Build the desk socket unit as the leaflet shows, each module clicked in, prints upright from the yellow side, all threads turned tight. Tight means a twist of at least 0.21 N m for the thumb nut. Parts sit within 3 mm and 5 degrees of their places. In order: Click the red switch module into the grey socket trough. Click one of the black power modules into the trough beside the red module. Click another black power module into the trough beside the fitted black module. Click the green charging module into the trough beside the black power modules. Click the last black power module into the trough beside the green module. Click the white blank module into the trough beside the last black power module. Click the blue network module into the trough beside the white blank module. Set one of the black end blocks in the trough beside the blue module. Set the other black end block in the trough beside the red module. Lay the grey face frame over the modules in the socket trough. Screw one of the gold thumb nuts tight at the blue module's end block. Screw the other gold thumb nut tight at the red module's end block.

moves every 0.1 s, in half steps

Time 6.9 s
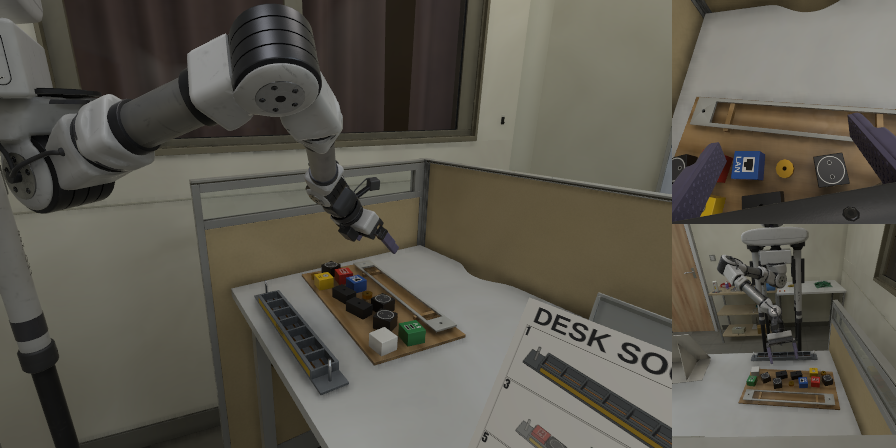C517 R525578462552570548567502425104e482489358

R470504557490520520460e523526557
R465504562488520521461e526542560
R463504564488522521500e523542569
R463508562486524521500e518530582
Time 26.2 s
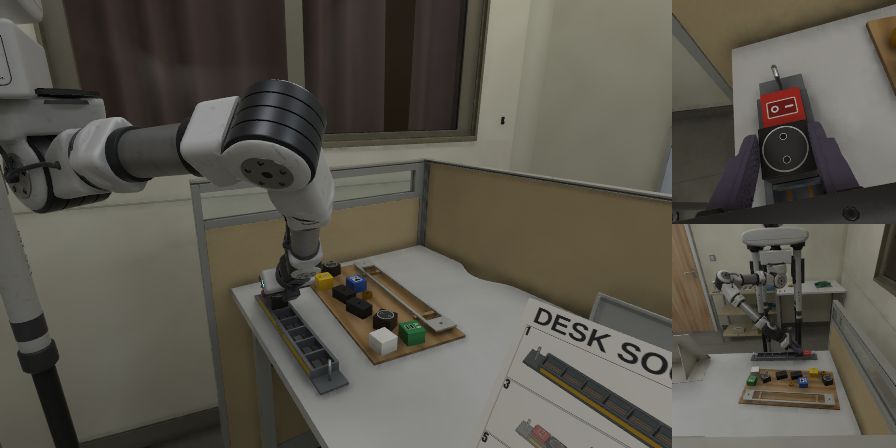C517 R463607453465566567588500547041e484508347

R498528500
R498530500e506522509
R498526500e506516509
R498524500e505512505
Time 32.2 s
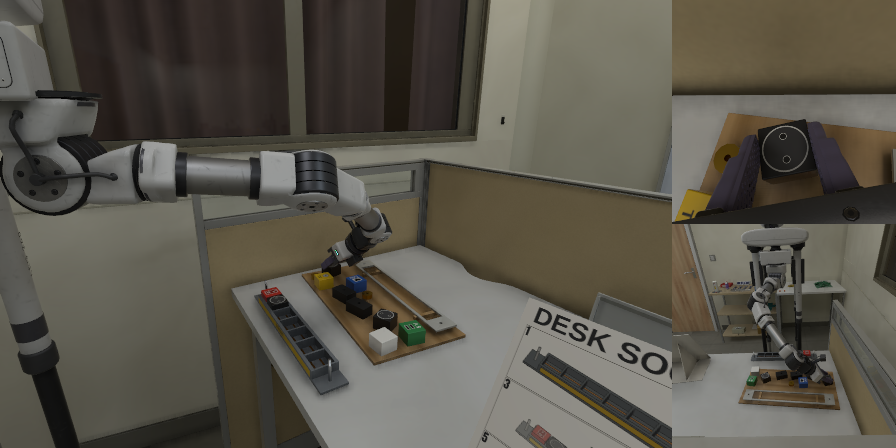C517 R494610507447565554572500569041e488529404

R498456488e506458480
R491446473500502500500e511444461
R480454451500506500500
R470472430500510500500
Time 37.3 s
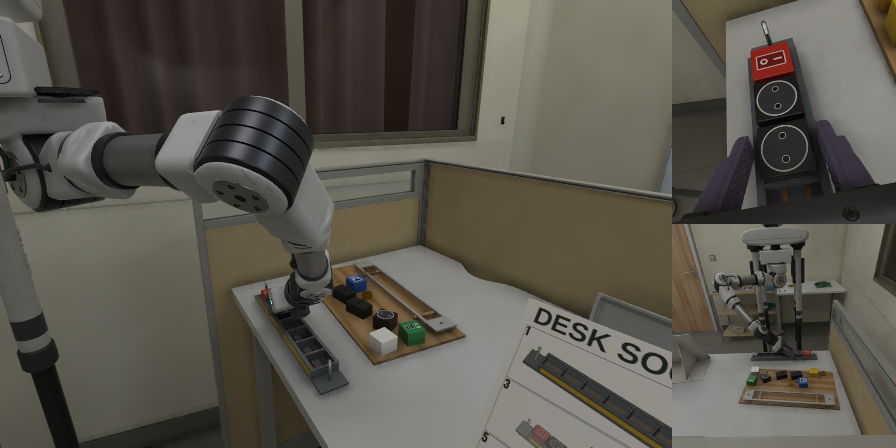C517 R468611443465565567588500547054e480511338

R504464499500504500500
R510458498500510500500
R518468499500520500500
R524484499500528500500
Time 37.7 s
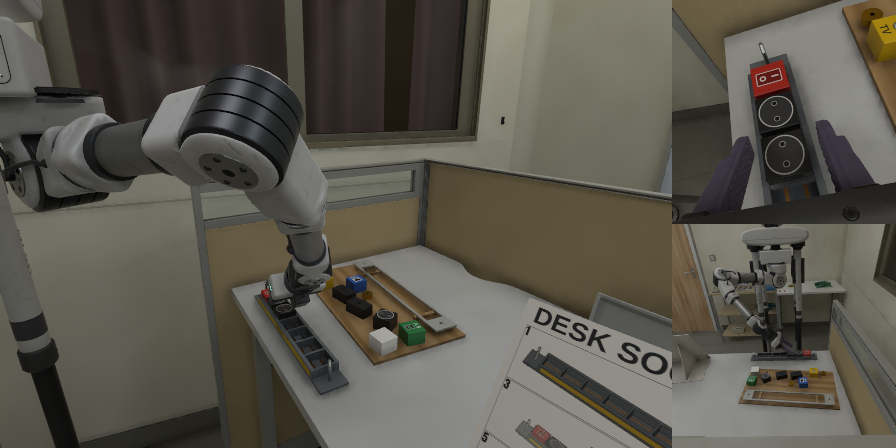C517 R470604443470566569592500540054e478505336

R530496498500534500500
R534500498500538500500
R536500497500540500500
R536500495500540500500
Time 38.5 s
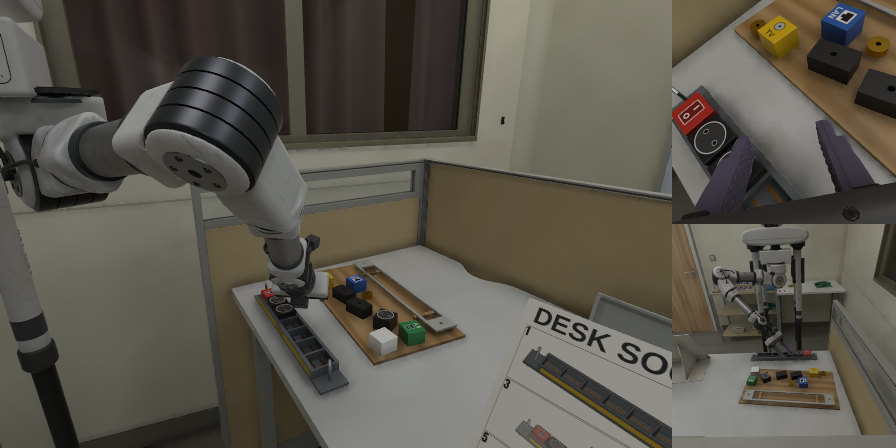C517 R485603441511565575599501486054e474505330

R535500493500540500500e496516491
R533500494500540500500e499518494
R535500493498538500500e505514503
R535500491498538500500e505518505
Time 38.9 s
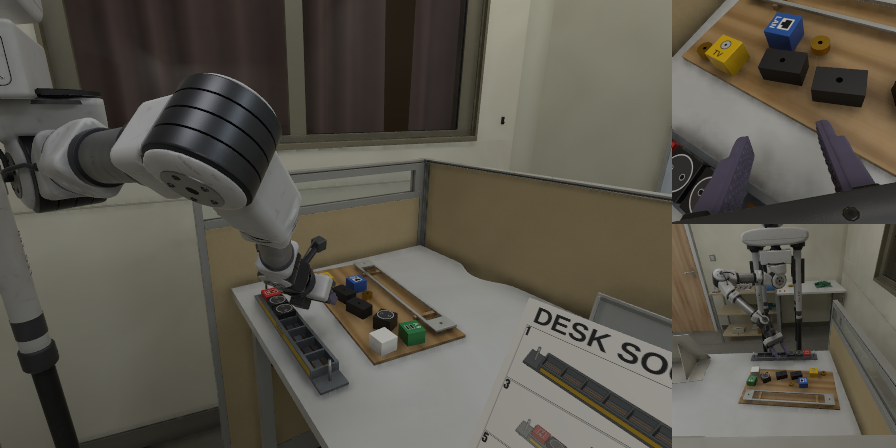C517 R492603439531566569591501458054e474508329

R533500492500540498500e507522503
R533502492500540498500
R535500491500538500500
R533500490500538500500
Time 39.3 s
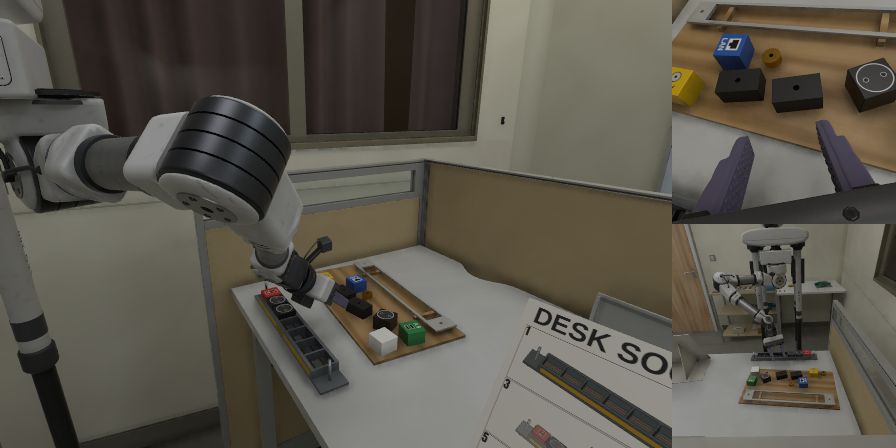C517 R499603437549566557575501434054e475512330

R533500490500540500500
R533500490500540500500
R533502490498540500500
R532502488498540498500
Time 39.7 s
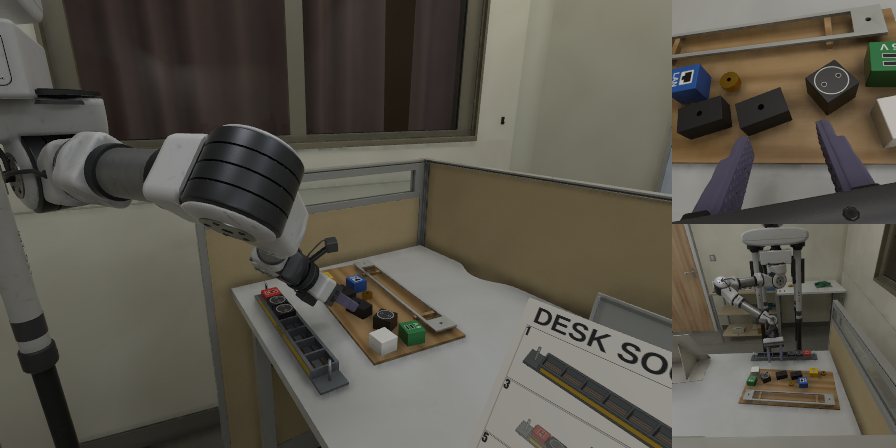C517 R506603435563566541553501415054e478518334

R533500490500538498500
R532500488500538500500
R530500488500540500500
R530500486498540500500
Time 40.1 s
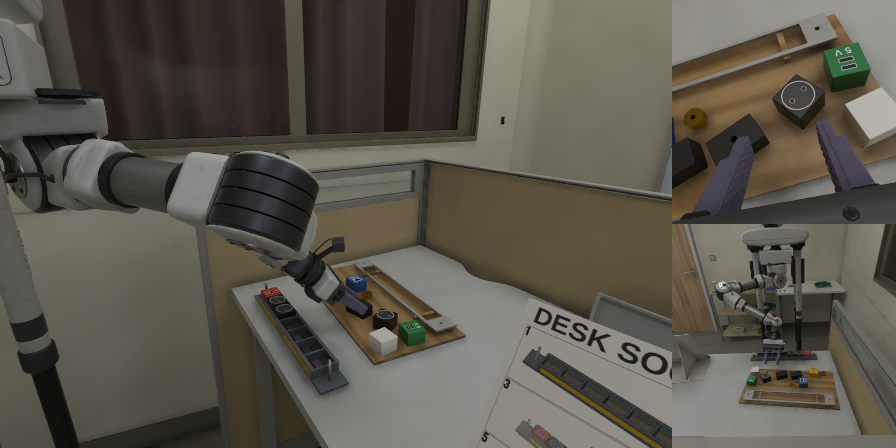C517 R513603432572566521527501404054e481525340

R528500488498538500500
R528500488500538500500
R528500487500540498500
R528500487498540498500
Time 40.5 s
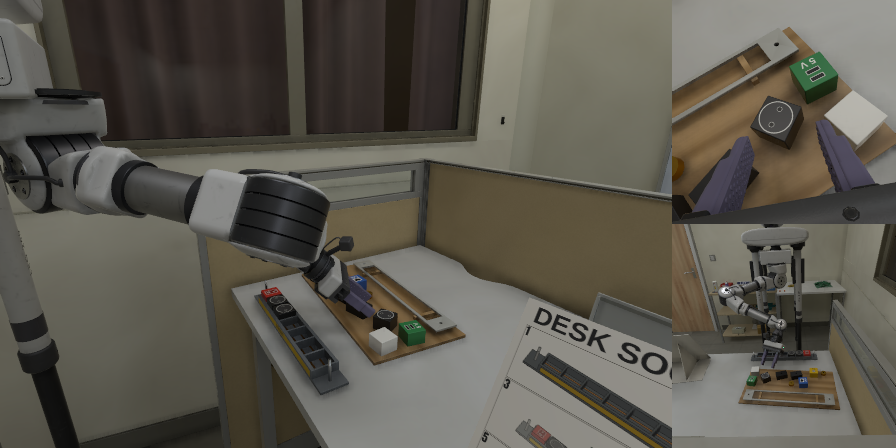C517 R519603430575566500499501400054e484530347

R528502487498540500500
R528500488500540500500
R526500489500538500500
R526500487500538500500
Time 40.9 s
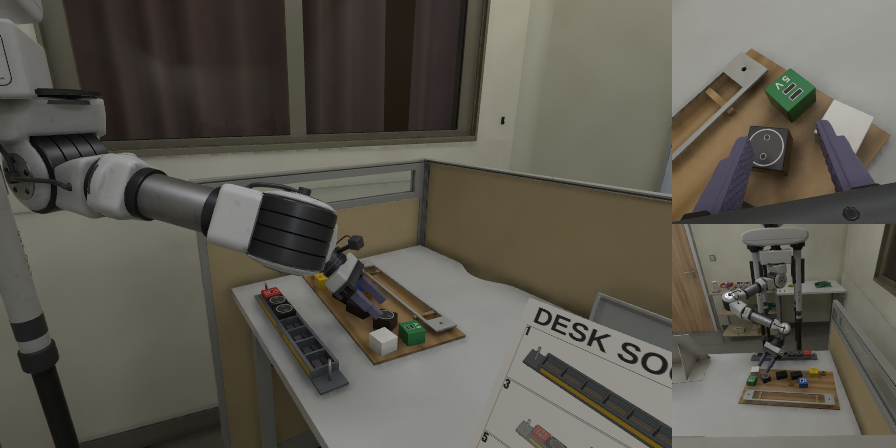C517 R524603427573566480474500404054e486536354

R524500487500538500500
R524500487500540498500
R524500489498540498500
R524500489498538500500
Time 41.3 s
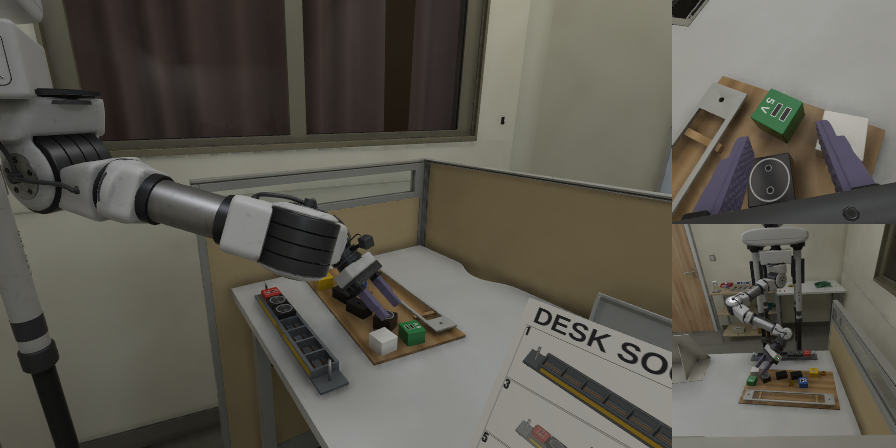C517 R529603424563566458444500417054e487541362

R522500488500538500500e510492541
R522502488500538500500e515470546
R522500490500540500500e514466552
R522500490500540500500e512466551
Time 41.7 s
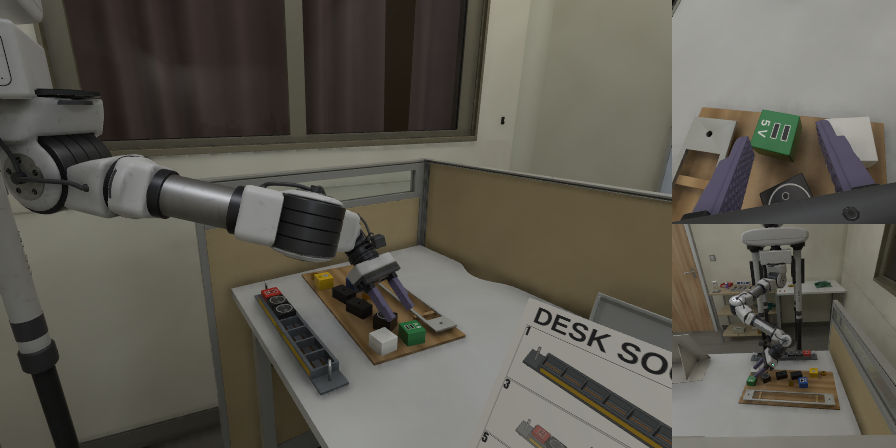C517 R534604422551566444426500433054e489538371

R522498490500538500500e509466549
R520500490500538500500e508468551
R519500492500536500500e503474548
R517500493500532500500e502484544
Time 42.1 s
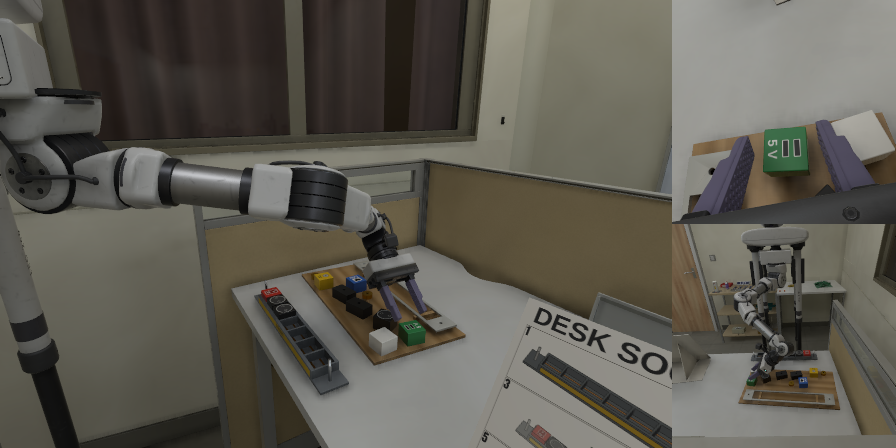C517 R538603420533566432410500457054e491531382

R513500493500524500500e500488531
R509500496500514500500e500492520
R506498499500506500500
R500500502500502500500
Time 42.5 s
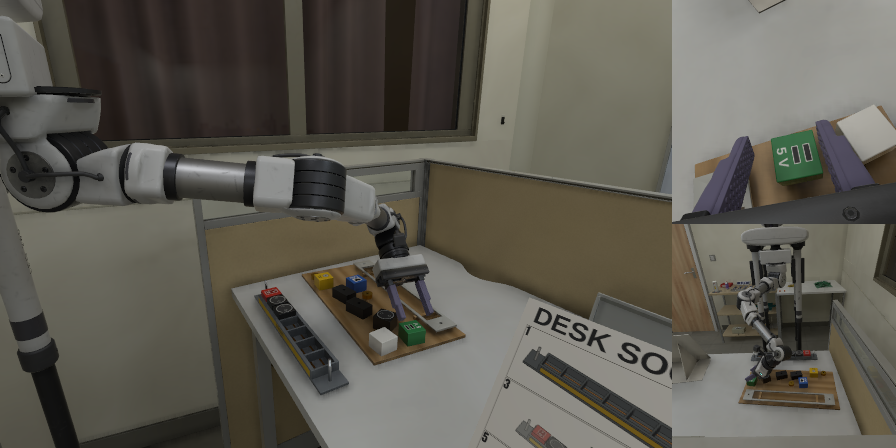C517 R540603419522566428404500471054e491530387

hold
R500500500
R500502498
R498510498
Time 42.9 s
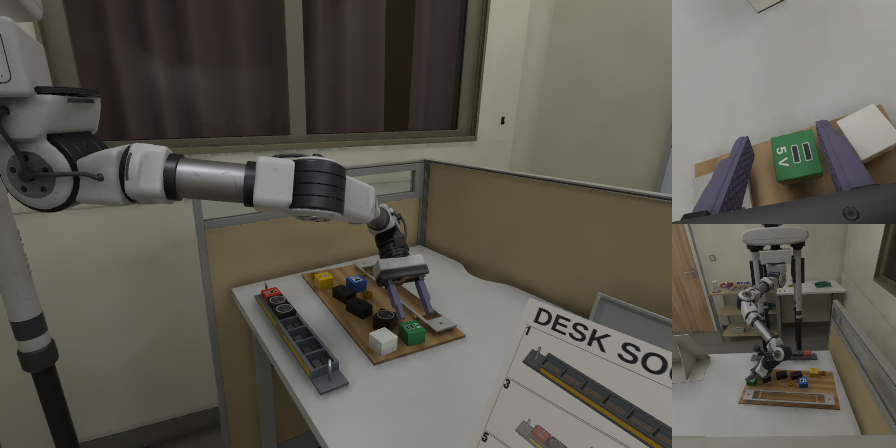C517 R540604419522566428404500472054e491530387

R495522497500498500500
R495528497
R495528497
R498522498
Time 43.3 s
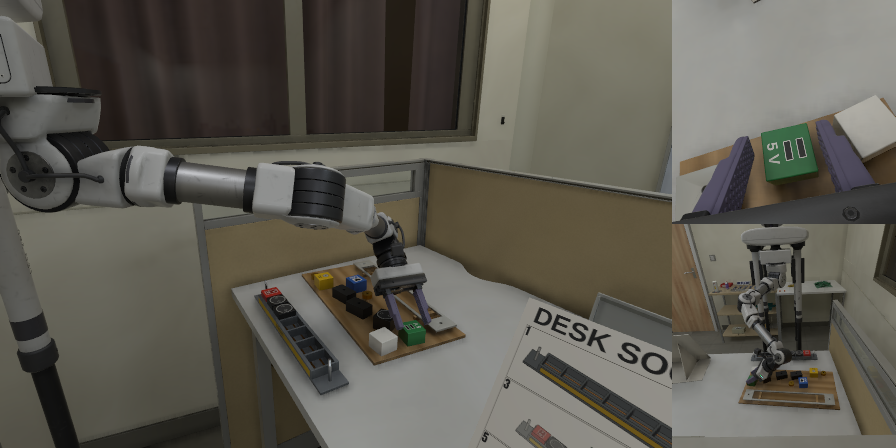C517 R539609419522566428404500471054e490533387

R498514500
hold
hold
R500500500500500500479
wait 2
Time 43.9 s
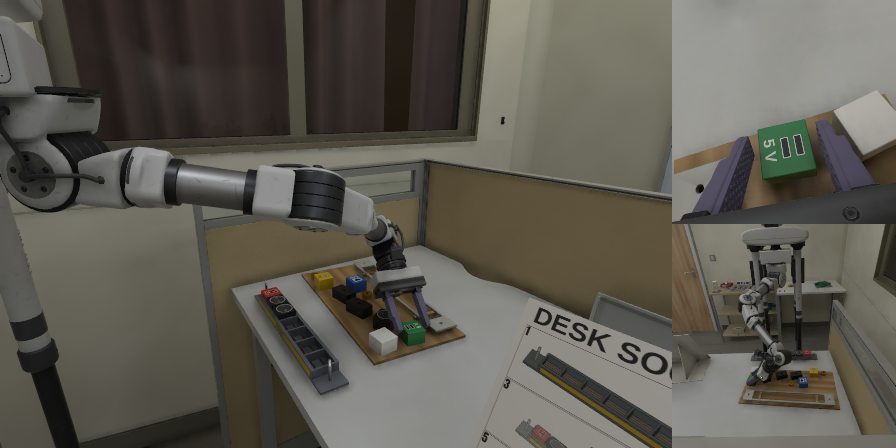C517 R539610419522566428404500471054e490534388

hold
hold
hold
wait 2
R502490500500500500490
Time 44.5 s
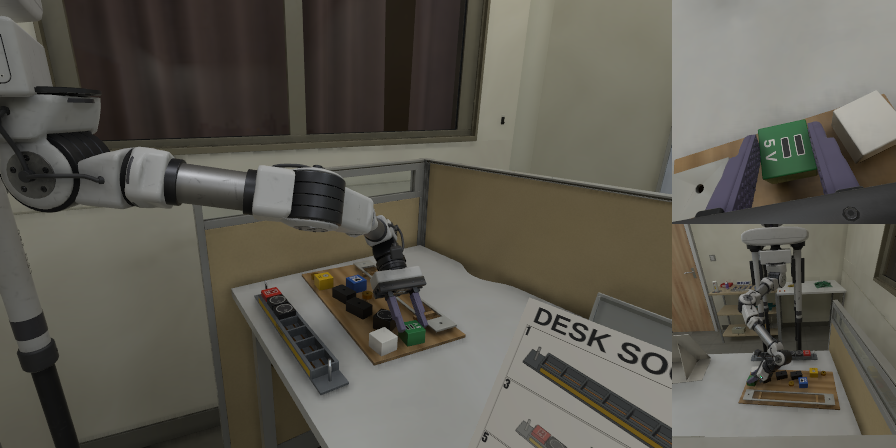C517 R539610419522566428404500471041e490534388

R500476500
R496456499500504500500e505462495
R490444500500510500500e504444501
R482452499500520500500e505454513
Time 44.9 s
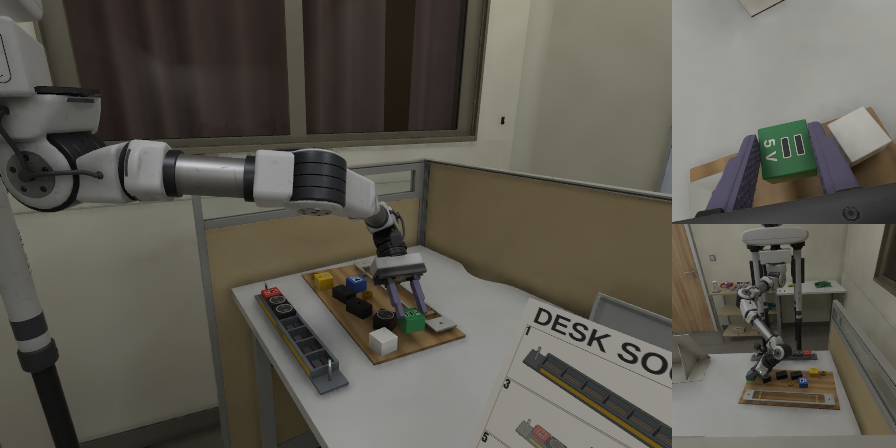C517 R538602419520566427404500473041e491527387

R474472501498530500500e498470523
R469490500498536500500e497478529
R465494500500540500500e499490527
R464502501500540500500e497502515
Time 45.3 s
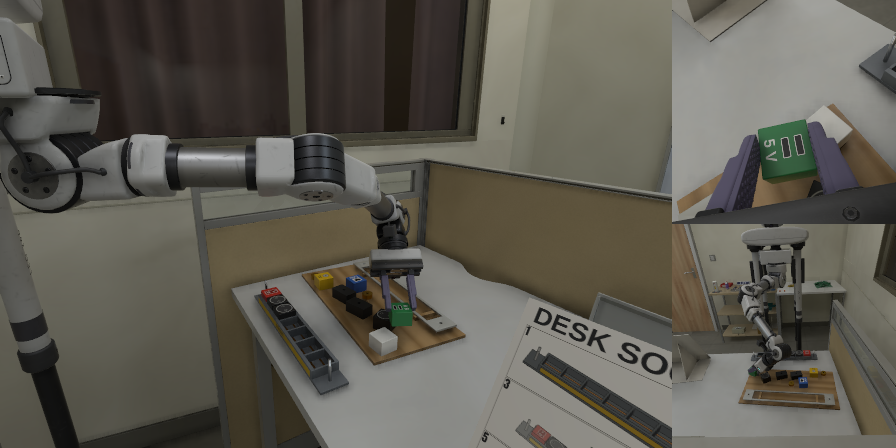C517 R531599419499566424400500501041e491522392

R464498503500540500500e499500516
R464500503500540500500e498500509
R464500503500540500500e500512500
R464500503500540500500e499506496
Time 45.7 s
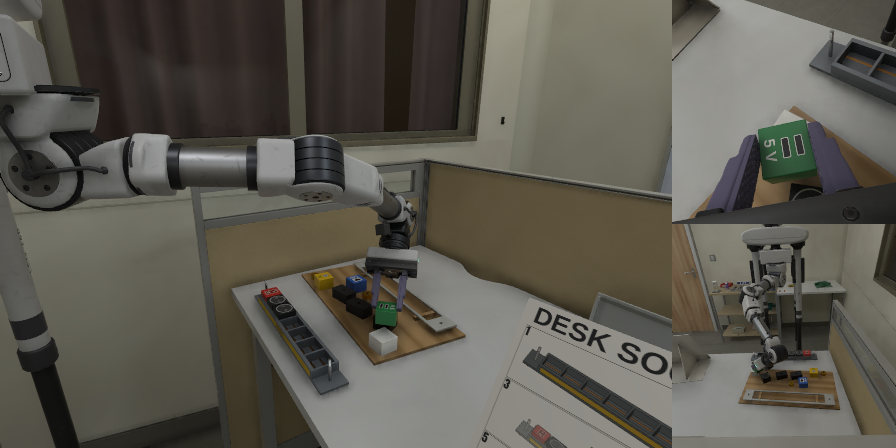C517 R523599419478566428405500530041e490523393

R464500503500540500500e502500500
R466498504500540500500e502496498
R464500505500540500500
R465500507500540500500
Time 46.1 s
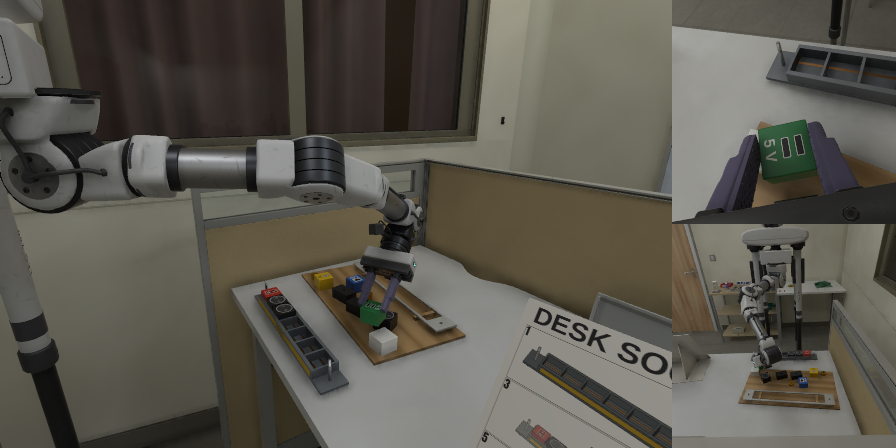C517 R516599420458566437417501556041e491523392

R465500507500540500500
R465500507500540502500
R465500507500540502500e502504469
R467500508500540500500
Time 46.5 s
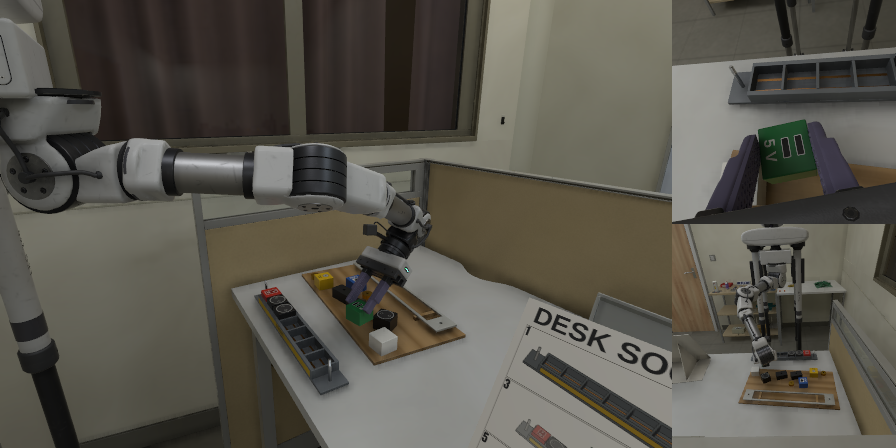C517 R509599422442565452437500578041e491525386

R467498508500540500500
R467500508500542500500
R469500508500542500500
R469500510500540500500e497498452
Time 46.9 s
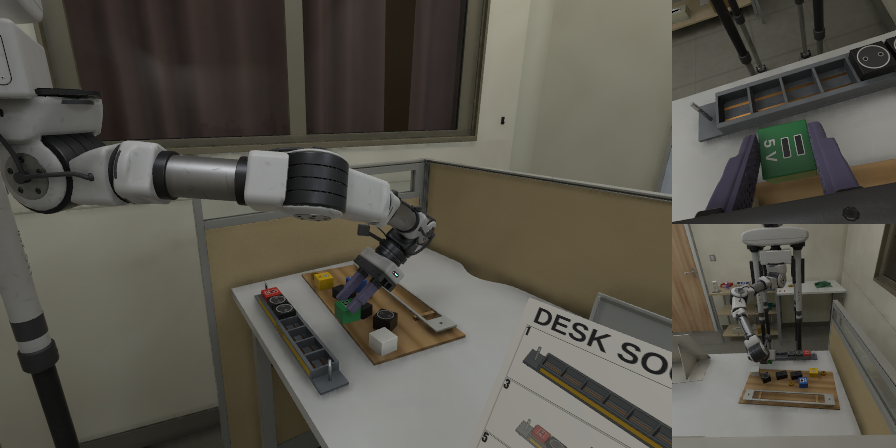C517 R503599423431566469459501591041e491526376

R467500510500540502500e494496448
R469498510502540500500
R471500510502540500500
R471498510500540500500e485512434
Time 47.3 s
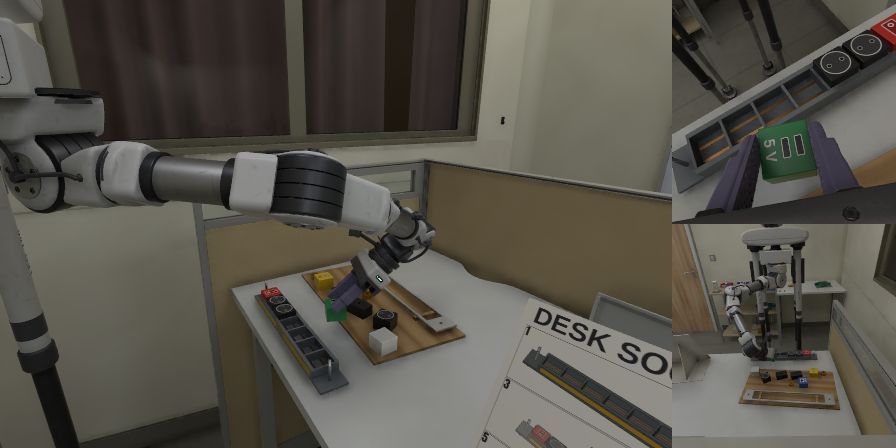C517 R495599426425566493491500600041e490526364

R471498510500540502500e484510436
R471500510500540500500
R471500510500540500500
R473500509500540500500
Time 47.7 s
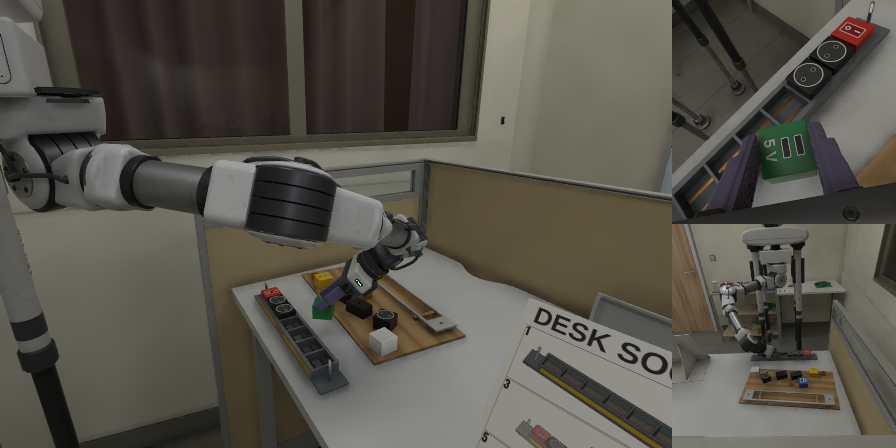C517 R489599428426566514520501598041e486527351

R475498509502540502500
R475498509502540502500e475496442
R473500509500540500500
R475500509500540500500
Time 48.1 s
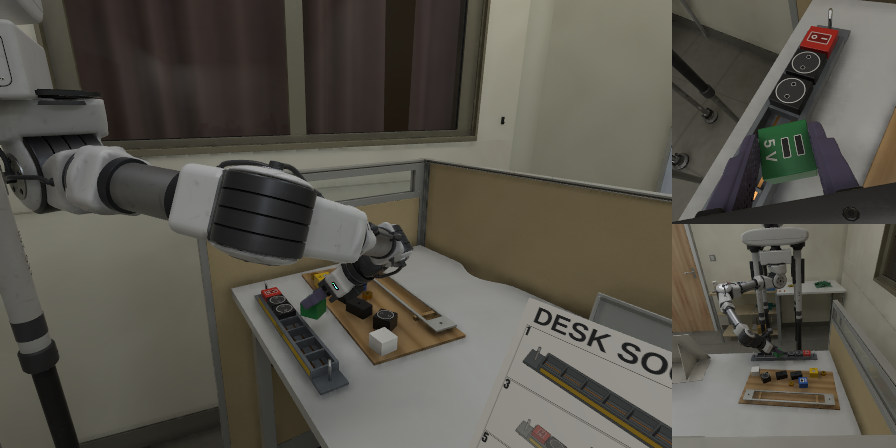C517 R484599430433566535547501588041e481526339

R477498508500540500500
R477498508500540500500
R477498506500540500500
R477498506500540500500e464486452
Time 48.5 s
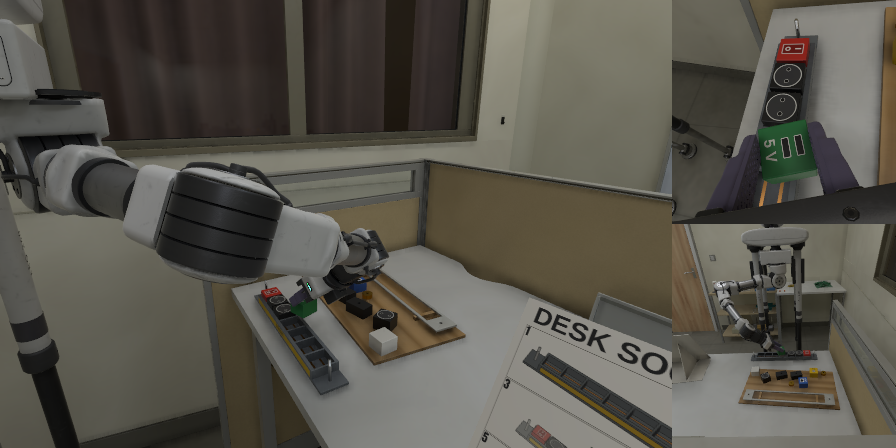C517 R479599431447566553571501571041e473525327

R477498506500538500500e468482459
R479498506502536500500e468480461
R480500504502534500500
R488502502500524500500
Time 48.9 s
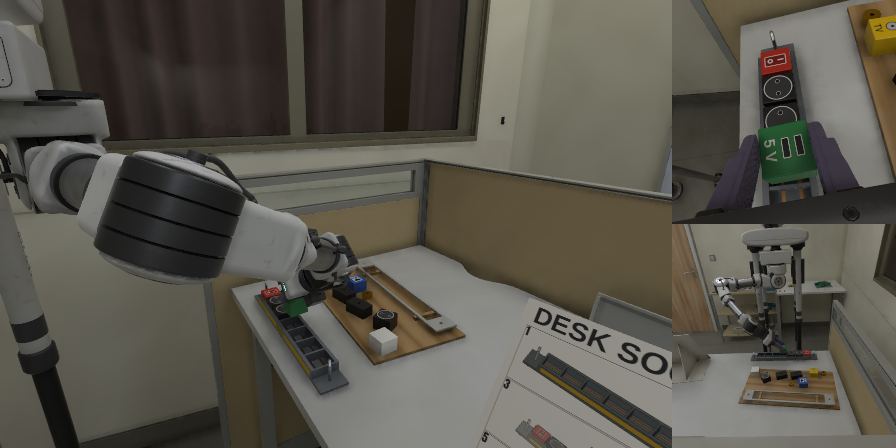C517 R475599432462566565586500550041e467521319

R492508501500514500500
R496512503500508500500
R498514500
R500510500
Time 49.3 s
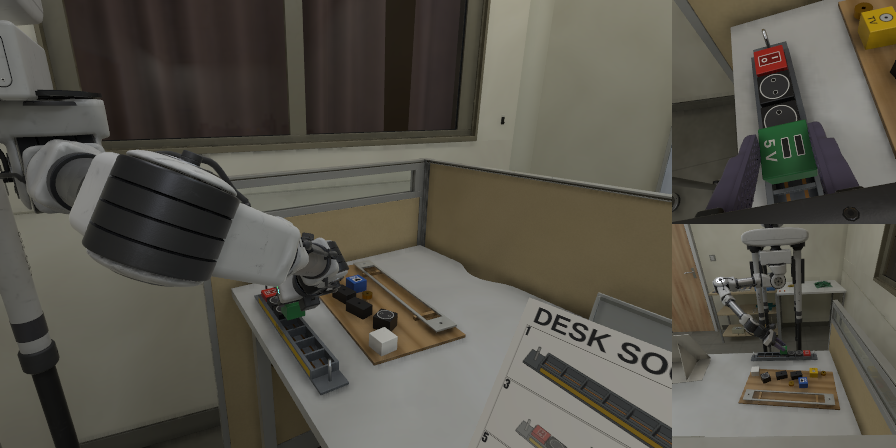C517 R474601432465566567589500546041e466521318

R500504500
hold
hold
R497506496500498500500
R493512493
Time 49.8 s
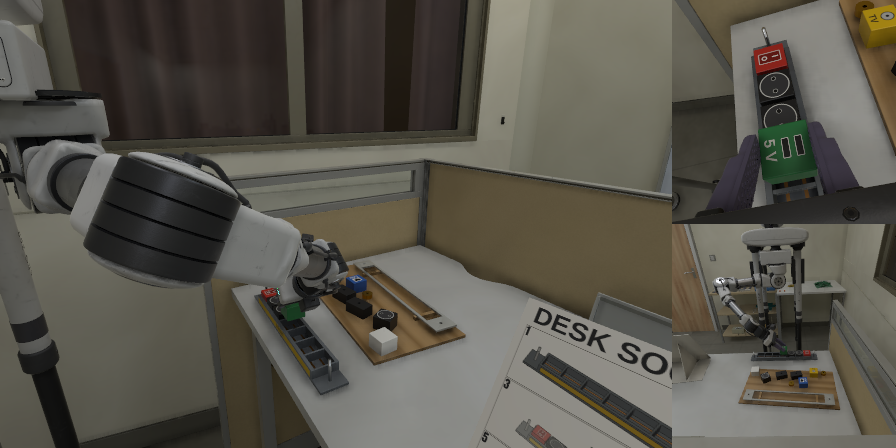C517 R474602432465566567589500546041e466522318

R495516495
R498518498
R500524500
R500526500
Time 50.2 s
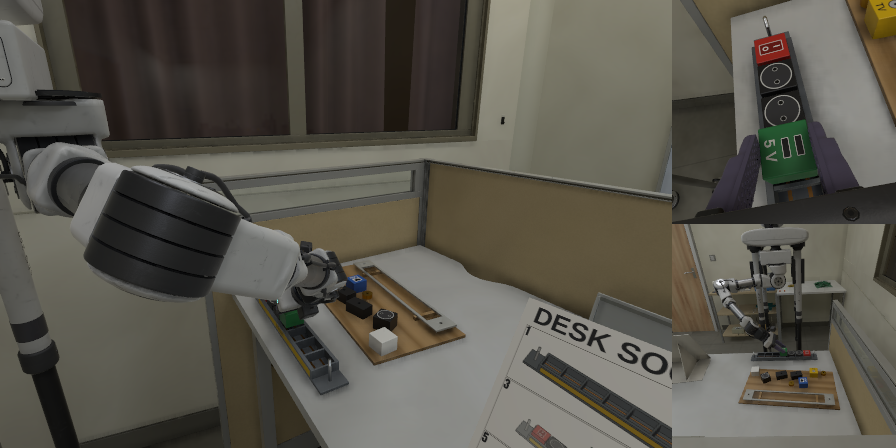C517 R473606432465566567588500547041e466524318

R500526500500498500500
R498528500
R498530500
R498528500
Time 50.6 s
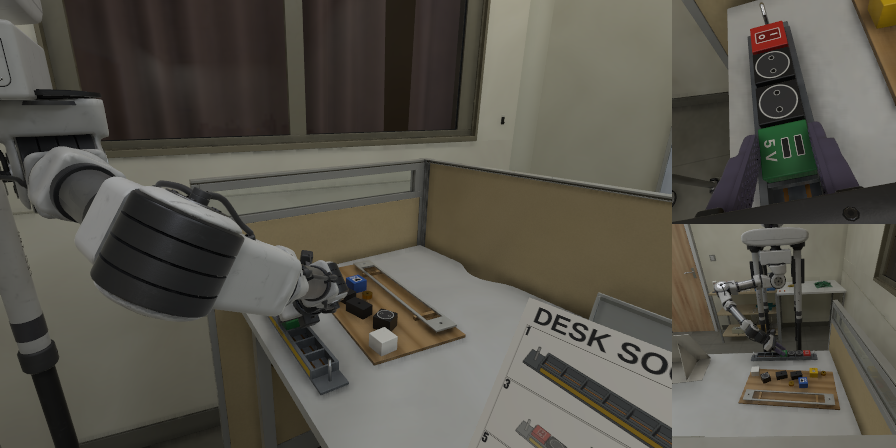C517 R473610431464565567588500547041e466528319

R498526500
hold
hold
R498508500
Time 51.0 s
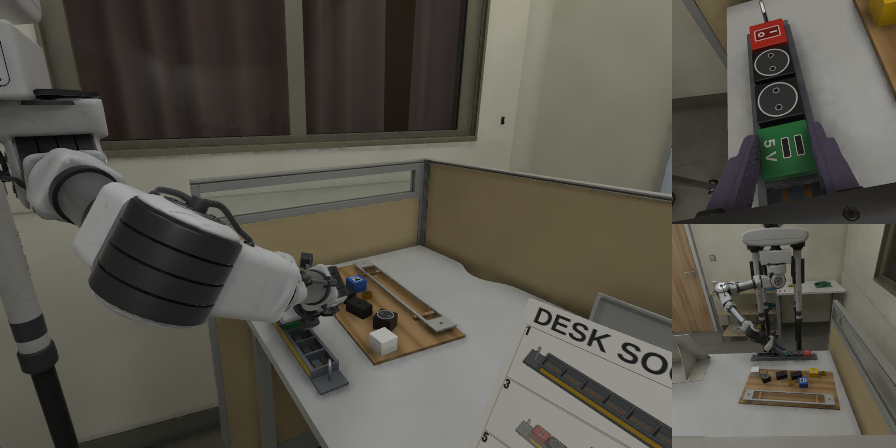C517 R473611432464565567588499547041e466530318

R498498500e507480505
R498496500
hold
hold
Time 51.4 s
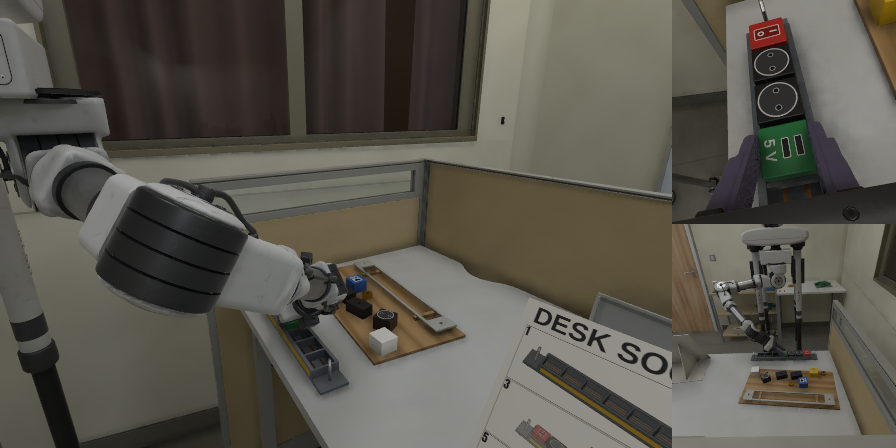C517 R473611432465566566588500547041e466527319

R498500500500500502513
R498506500
hold
hold
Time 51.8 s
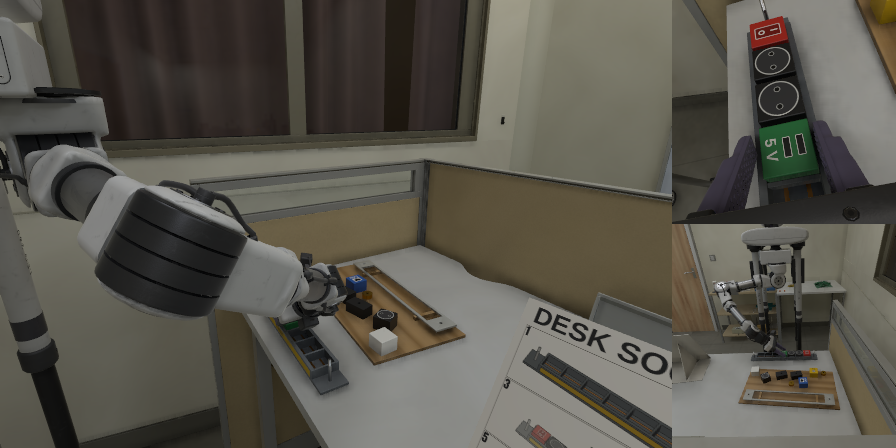C517 R473611432464565567588500547054e466528319

R502502500
hold
hold
hold
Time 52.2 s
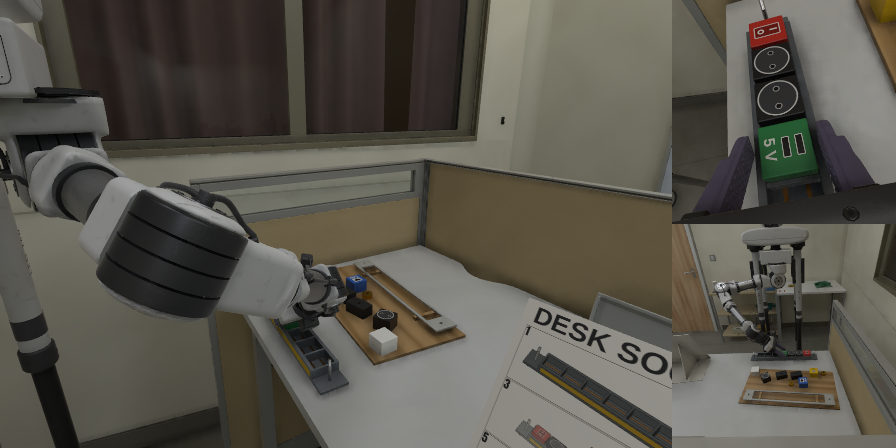C517 R473612432464565567588500547054e466528319

R500488500
R500476500
R502464500500496500500
R502460500500490500500
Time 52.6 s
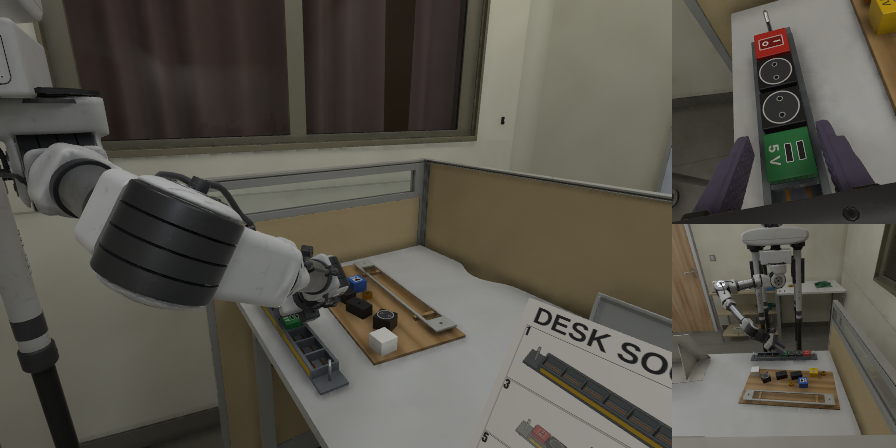C517 R473606432463565566587500549054e466526319

R506472499500480500500
R508486499500470500500
R510496500500464500500
R512500500500462500500e535510542
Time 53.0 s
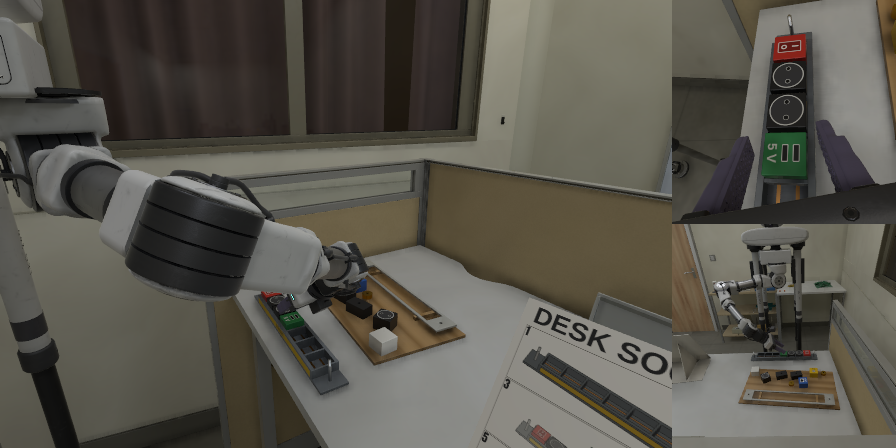C517 R475603431450566556574500567054e470526323

R514502497500460500500e538508550
R514502497500460500500
R514502497500460500500
R513502495500460500500
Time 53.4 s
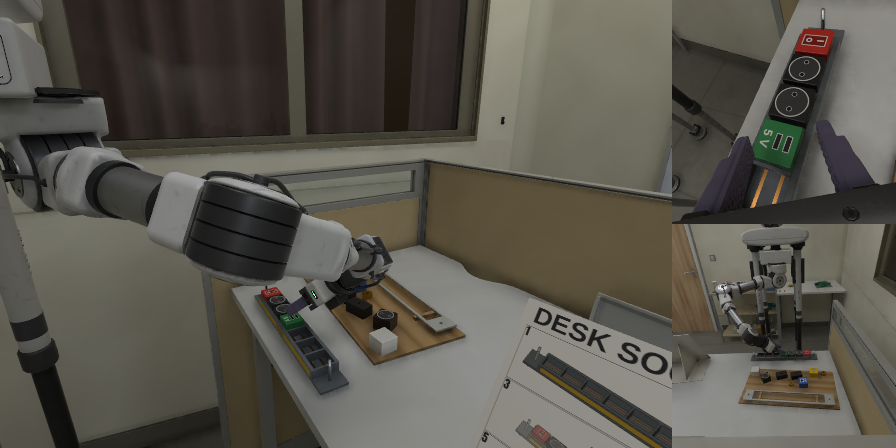C517 R478603431437565542555500583054e477528333

R513502495500460500500
R516500497500460498500
R516500497500460498500e530494560
R515502495498460500500
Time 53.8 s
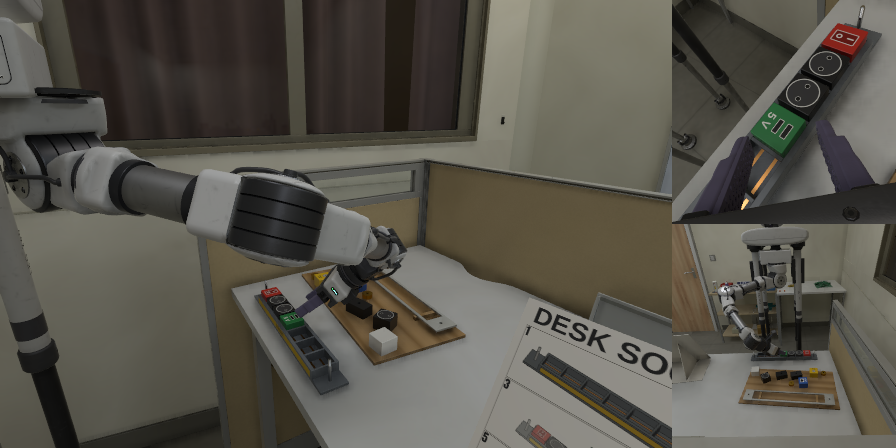C517 R481603430427566519525500597054e483529344

R515502495498462500500
R517502495500462500500
R517500495500460500500
R518500497500460500500
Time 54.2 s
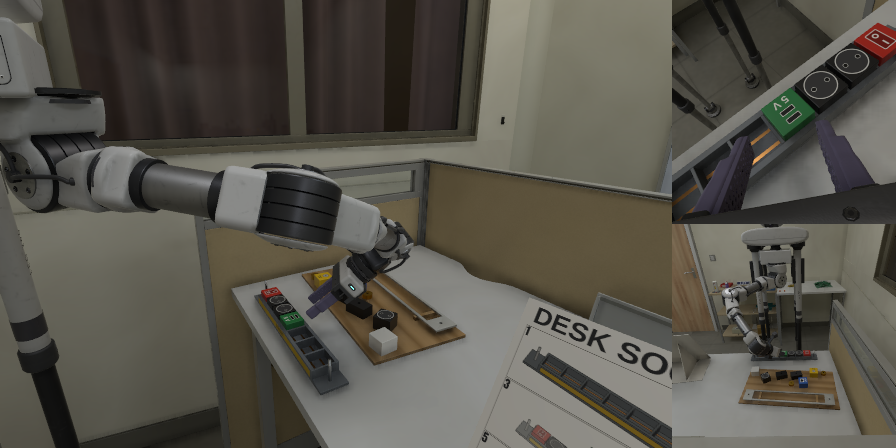C517 R485603429424565497497500600054e487530357

R520500496500460498500e516492560
R519500494500460498500e513490557
R519500494500460500500e511494557
R520502496500460500500
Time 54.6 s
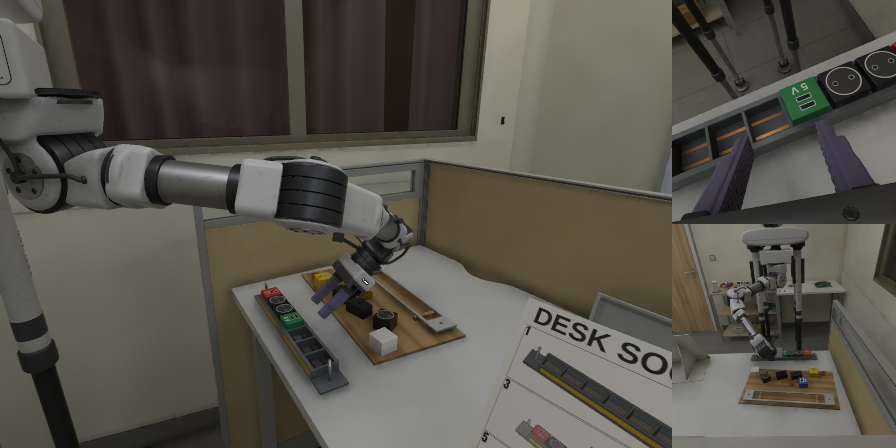C517 R489603428428566476468500595054e490529368

R522500496500460500500
R524500496500460498500
R524500496500460498500
R522500498500460500500
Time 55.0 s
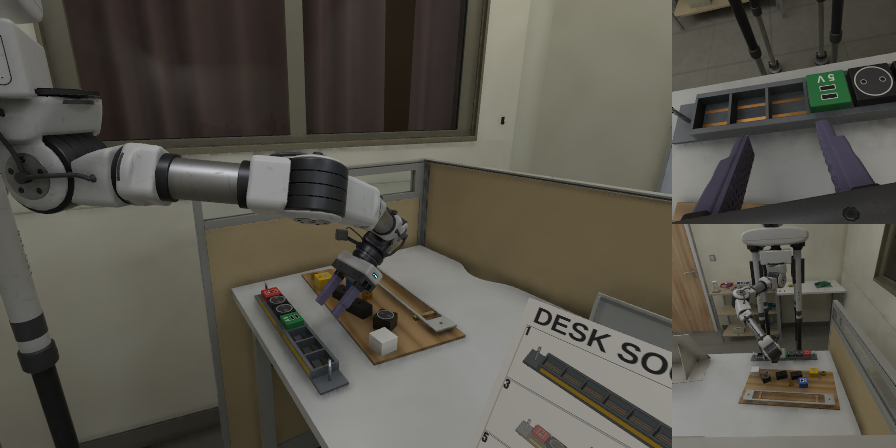C517 R494603427439566456442500582054e491528378

R522502498500460500500e501482547
R524502497498460500500e500470555
R526500497500460498500e498468545
R524500497500460500500e500480535
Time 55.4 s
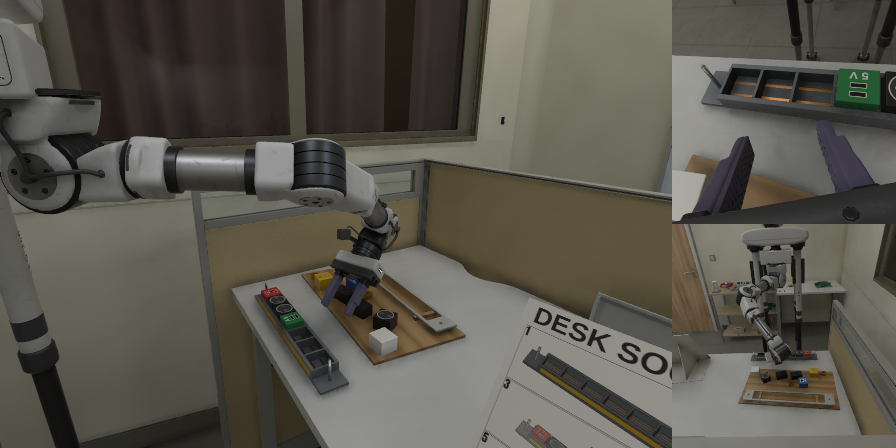C517 R499603427454566441421500561054e491524389

R524498497500460500500
R524502499500460500500
R527498501500460500500
R524500499500462500500
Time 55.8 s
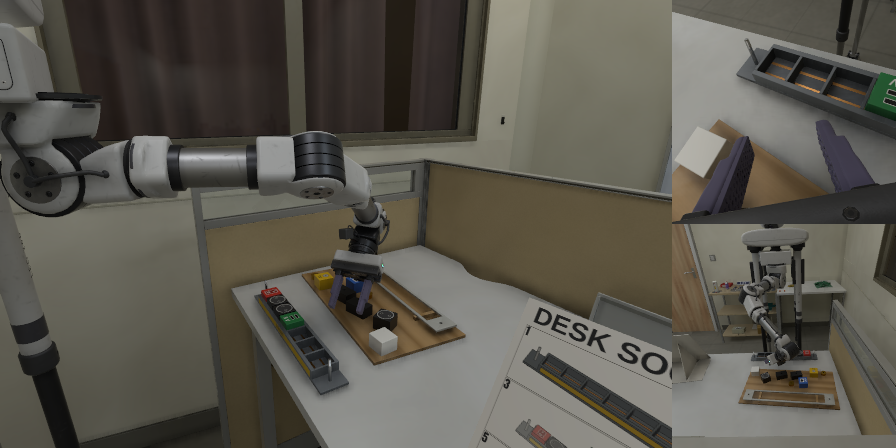C517 R504603427473565430407500536054e490522394

R527500501500462500500
R527500501500460500500e497480515
R525500501500460500500e497476517
R525500503500460498500e498482511
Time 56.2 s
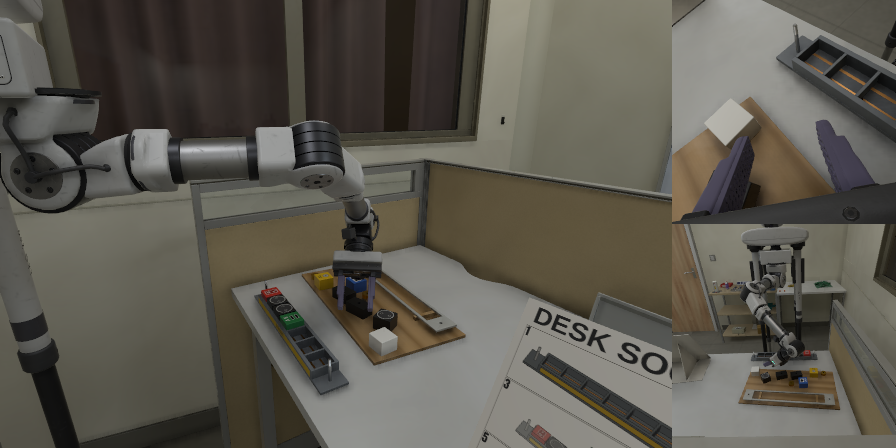C517 R509603427494565425400500508054e490518397

R525502503500460500500e498486502
R527500503500460500500e499482504
R527500505502460500500
R525500505502460500500
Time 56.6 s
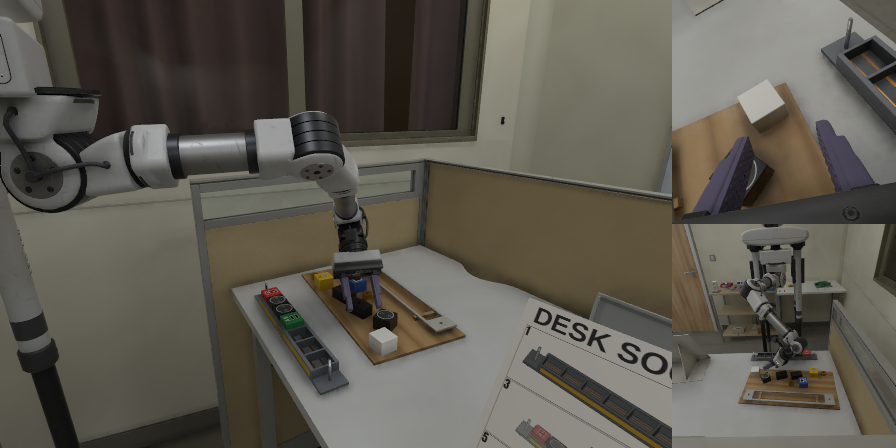C517 R515603428516566426402500479054e490515398

R525500505500460500500e501490485
R523500506500460500500e502492487
R523500506500462500500e500484490
R526500507500462500500e499478494
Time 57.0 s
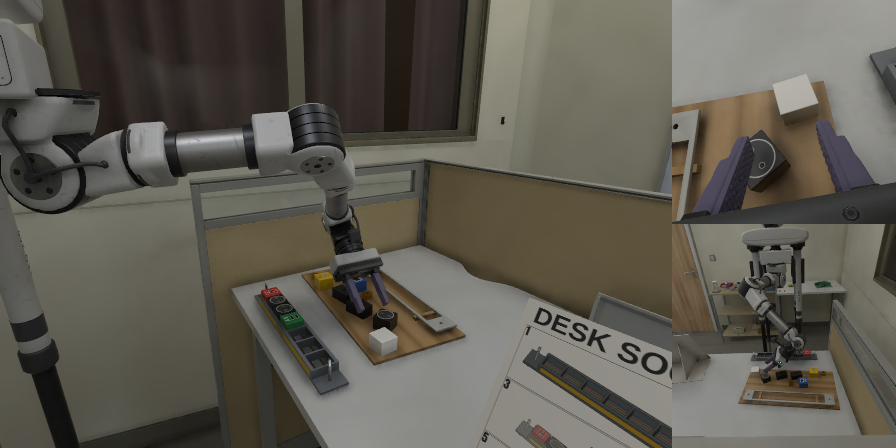C517 R519603429534566433411500455054e490512396

R526500507500460500500
R524500508500460500500
R522500508502460500500
R522500508502460500500e503492471
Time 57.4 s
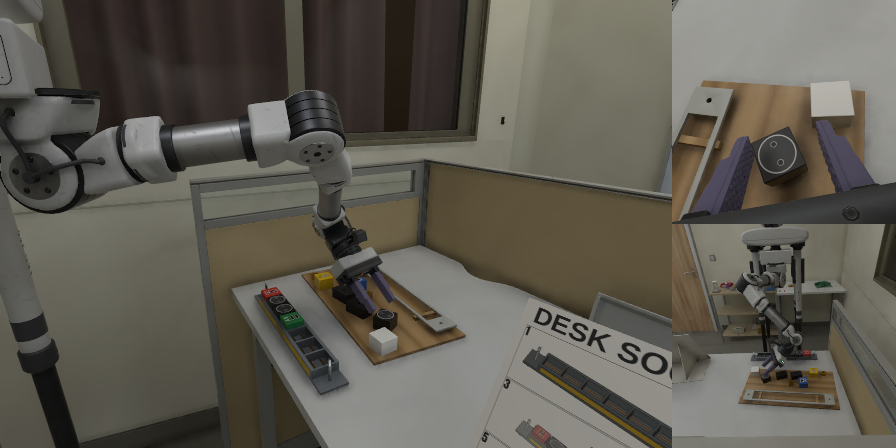C517 R525603431554566447430500429054e490508393

R522500508500462500500e505504460
R520500508500468500500e505510460
R514500508500476500500e503506471
R507500505500484500500e501500484
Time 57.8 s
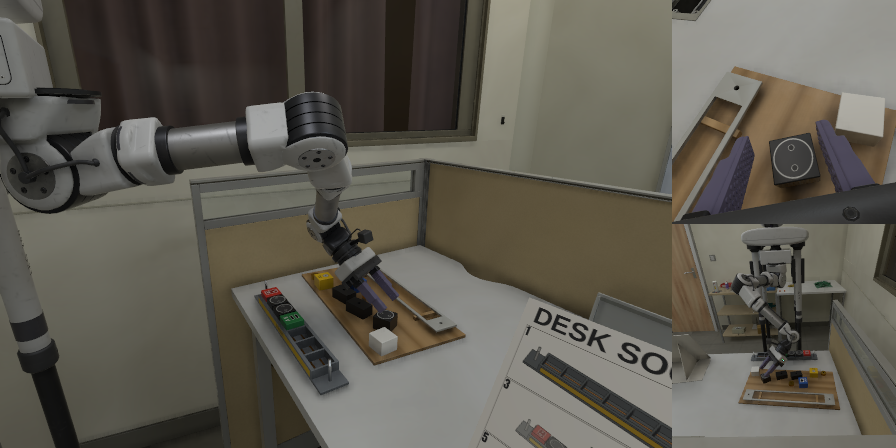C517 R529603432564565460446500416054e491509386

hold
R502500500
hold
hold
R498512500500502500500
